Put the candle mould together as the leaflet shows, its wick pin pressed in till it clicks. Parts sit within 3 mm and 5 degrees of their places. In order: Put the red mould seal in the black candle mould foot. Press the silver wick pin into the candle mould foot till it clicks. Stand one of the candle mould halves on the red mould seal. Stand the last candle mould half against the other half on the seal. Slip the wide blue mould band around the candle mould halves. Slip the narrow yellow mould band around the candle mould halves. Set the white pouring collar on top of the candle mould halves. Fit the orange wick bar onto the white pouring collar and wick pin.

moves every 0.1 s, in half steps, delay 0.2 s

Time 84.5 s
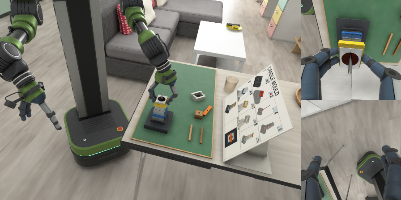C540 R413643379505599488408509537126t500425646i512574647m488574647e376585477 L521657428495599488596502471045t500530645i512468646m488468646e480583521

hold
Lt500486497m500515496
hold
hold
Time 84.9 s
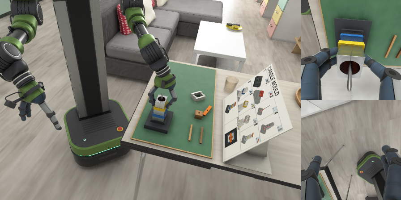C540 R413643379505599488408509537126t500425646i512574647m488574647e376585477 L521660428495599488596502471045t500530645i512468646m488468646e480583520

Lt500493499i500507499m500507499
Lt500499500i500499500m500499500
Lt500501500i500498500m500498500
Lt500502500i500497500m500497500
Lt500504500i500496500m500497500
Li500496500m500496500
Lt500504500i500498500m500498500
Lt500503500
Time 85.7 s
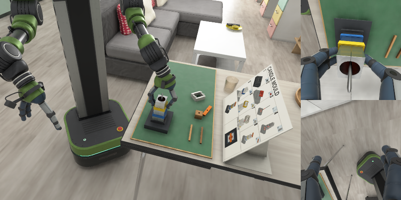C540 R413643379505599488408509537126t500425646i512574647m488574647e376585477 L521660429495599488596502471052t500534645i512464646m488465646e480583520

Lt500503500
hold
L501486504t500504500i500497500m500496500
L502464506
L506460530498492501500t500505500i500496500m500495500
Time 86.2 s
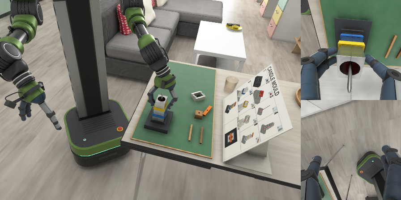C540 R413643379505599488408509537126t500425646i512574647m488574647e376585477 L521660429495599488596502471058t500538645i512463646m488463646e480583520

L512478569494482500500i500497500
L520502608489472499500t500504500i500496500m500497500
L530516631485468498500
L540524638485464498500t500503500i500496500m500497500
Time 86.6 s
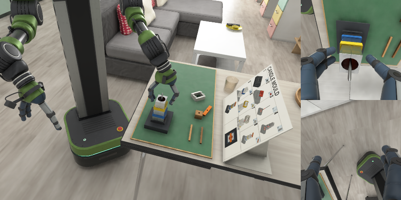C540 R413643379505599488408509537126t500425646i512574647m488574647e376585477 L523655434496599485597501476067t500543645i512459646m488459646e478586529

L550528638485464498500
L565530630485462498500t500503500i500497500m500497500
L582532617485462498500
L599532600485462498500i500498500m500497500
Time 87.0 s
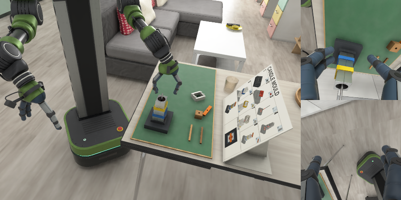C540 R413643379505599488408509537126t500425646i512574647m488574647e376585477 L529659456500597477600499496073t500545645i512456646m488456646e472589547

L613532584484462496500
L625532569484462496500t500501500
L633530552484462496500i500499500
L638530538484462496500
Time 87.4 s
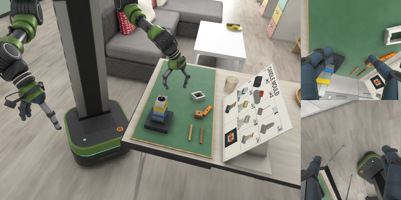C540 R413643379505599488408509537126t500425646i512574647m488574647e376585477 L546665471507595469599499517077t500547645i512454646m488453646e471589550

L635530527487464497500
L614534518489470497500
L575542511493480498500
L539540506
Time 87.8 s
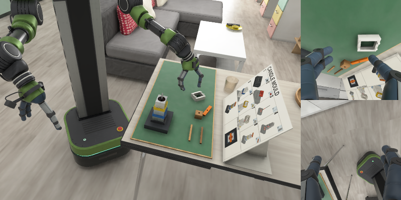C540 R413643379505599488408509537126t500425646i512574647m488574647e376585477 L570671478516591463592500539078t500548645i512453646m488453646e482588542

L513526503
hold
hold
hold
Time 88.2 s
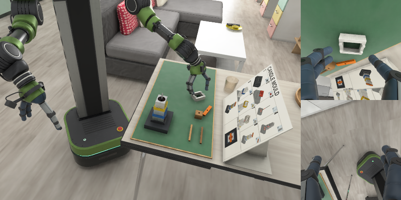C540 R413643379505599488408509537126t500425646i512574647m488574647e376585477 L575676478518591462590500543078t500548645i512453646m488453646e487587539

hold
hold
hold
L501516502t500499500i500501500m500501500
L501532502498498501500t500497500i500503500m500503500
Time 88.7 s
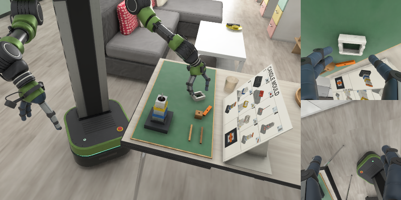C540 R413643379505599488408509537126t500425646i512574647m488574647e376585477 L575676478518591462590500543078t500548645i512453646m488453646e487587539

L499542502t500495500i500504500m500504500
L499540502t500497500i500503500m500503500
L499528502t500494500i500504500m500504500
Lt500500501i500501500m500501500
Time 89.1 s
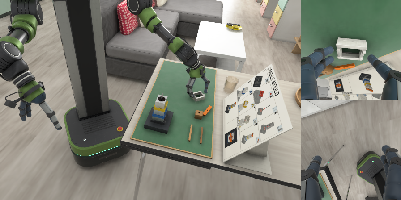C540 R413643379505599488408509537126t500425646i512574647m488574647e376585477 L575682478518591462590500544071t500544645i512456646m488456646e490586536

Lt500501500
Lt500496500i500504500m500504500
Lt500492500i500511500m500511500
Lt500498500i500502500m500502500
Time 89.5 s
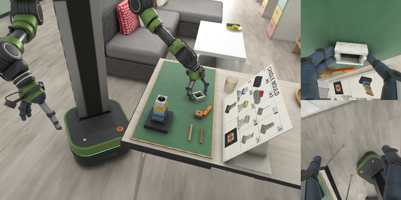C540 R413643379505599488408509537126t500425646i512574647m488574647e376585477 L575684478518590461590501544066t500542645i512458646m488459646e491585535

Lt500493499i500508500m500506500
L499502502t500486498i500511499m500510499
Lt500481496i500515498m500515498
L499498502t500484497i500515498
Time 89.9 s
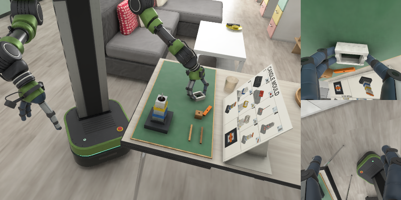C540 R413643379505599488408509537126t500425646i512574647m488574647e376585477 L575684478518590461590501544057t500537645i512462646m488463647e491585535

L499484502501500498500t500483496i500517497m500517497
L499470502i500517498
L501458502
L498456501
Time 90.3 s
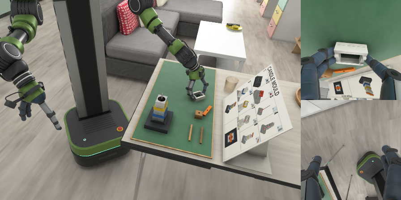C540 R413643379505599488408509537126t500425646i512574647m488574647e376585477 L575682478518591462590500544055t500535645i512463646m488463647e490586536

L498468501
L498482501
hold
hold
